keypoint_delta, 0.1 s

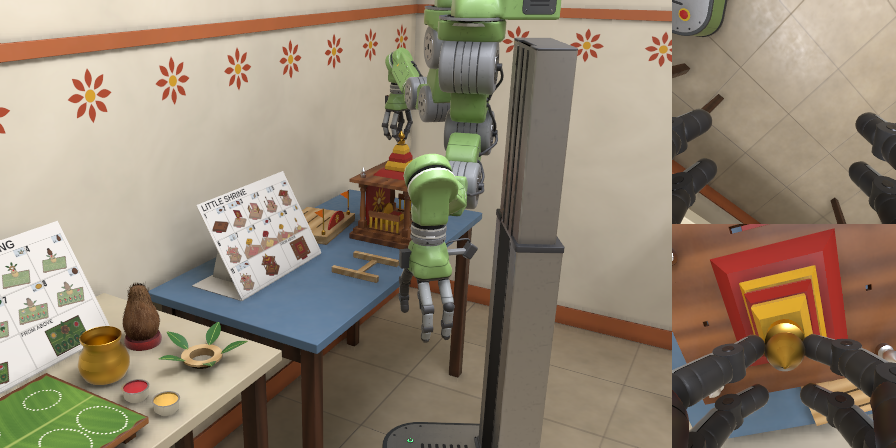R 212 543 2386, 0 100 0, -67 0 -74, 22, tips 19 -19 147, 18 19 147, -18 19 146, -18 -19 147. L 157 583 1110, 0 100 -1, 23 -1 -97, 92, tips 19 54 147, 18 -54 147, -18 -54 146, -18 54 147. Base. Camera 895, 0 34 94, 100 0 0

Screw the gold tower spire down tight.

R496500492481500505521500494t500500500i500501500m500500500r500500500 L500500500501500495499500504t500500500i500500500m500500500r500500500 B500500500
